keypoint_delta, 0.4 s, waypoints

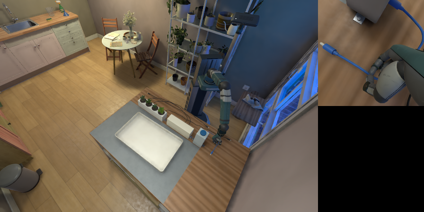R 602 1315 593, 38 73 -57, -50 68 54, 0, tips 18 40 107, 19 56 108, 6 45 63. Base. Camera 2159, 1 77 63, 100 -2 0

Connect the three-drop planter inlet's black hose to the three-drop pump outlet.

R504499490505507511504506512t501505497i501496498m500500499 B500500500
